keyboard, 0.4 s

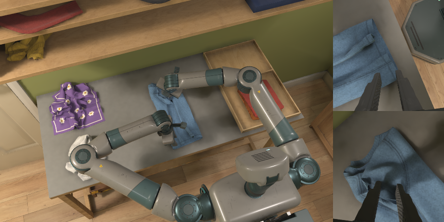R -9 1346 865, -11 93 36, 87 26 -42, 30. L 30 1331 581, 23 97 7, 8 5 -100, 31. Base. Camera 2191, -1 87 49, 100 1 0

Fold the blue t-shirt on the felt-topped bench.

R> a12 f11 s13 L> a2 f4 s2 k2 q10
